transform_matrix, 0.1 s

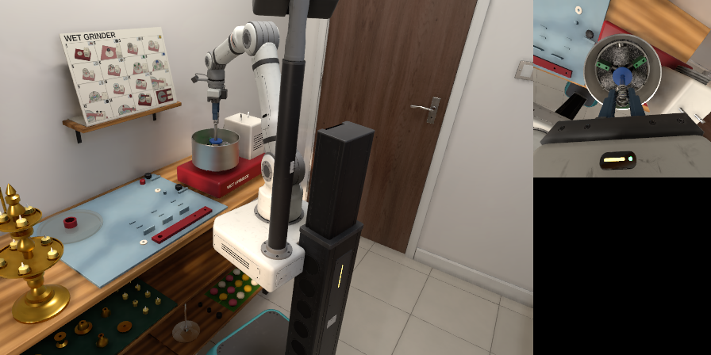R 577 -133 1092, 0 0 -100, 66 -75 0, 22. Base. Camera -656 809 1611, 62 -64 -46, -69 -72 6
matrix: 0.753 0.658 0.000 0.577 0.658 -0.753 0.000 -0.133 0.000 0.000 -1.000 1.092; gripper: 0.022
base: 0.000 0.000 0.000

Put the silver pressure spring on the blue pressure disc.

matrix: 0.753 0.658 0.001 0.577 0.658 -0.753 0.000 -0.133 0.001 0.001 -1.000 1.078; gripper: 0.000
